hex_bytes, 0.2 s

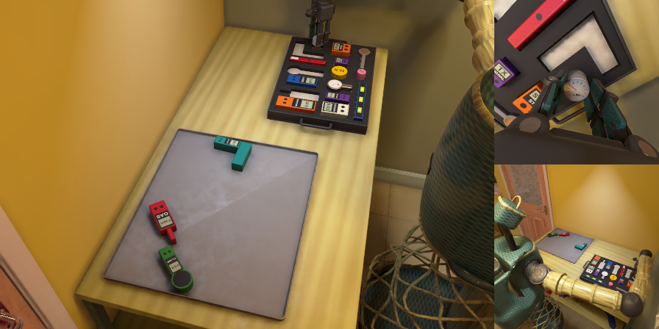R 280 1018 1629, 0 100 -1, -41 1 91, 41. Base. Camera 1899, 0 73 68, 100 0 0

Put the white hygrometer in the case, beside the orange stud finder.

7F680B832806805800ABC800800800
